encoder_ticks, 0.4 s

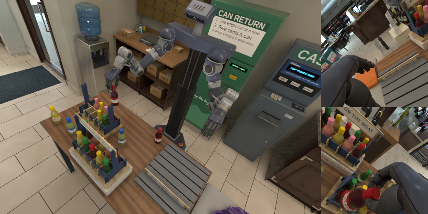R joints 24 52 -29 90 21 -98 12, 590 -222 355, 0 -1 -100, 100 1 0, 19, tips 15 28 124, 25 62 125, 6 62 126, -10 42 56, -22 42 51. L joints 80 31 -37 118 46 -91 -14, 424 410 347, 24 1 -97, -97 -4 -24, 96, tips 15 12 123, 21 -106 124, 4 -106 125, -13 -107 122, -28 -104 102. Torso joints 786. Base. Camera 1110 487 1013, -63 -38 -67, -63 76 15
2319,2636,1719,3073,2281,936,2185,19,15,28,124,25,62,125,6,62,126,-10,42,56,-22,42,51,2961,2406,1629,3387,2576,1012,1888,96,15,12,123,21,-106,124,4,-106,125,-13,-107,122,-28,-104,102,786,0,0,2048

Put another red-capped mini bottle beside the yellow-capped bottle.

2349,2726,1762,2854,2324,1053,2061,4,17,48,117,22,51,122,6,50,121,-11,42,57,-22,42,51,2962,2406,1629,3387,2576,1012,1887,96,15,12,123,21,-106,124,4,-106,125,-13,-107,122,-28,-104,102,786,0,0,2048
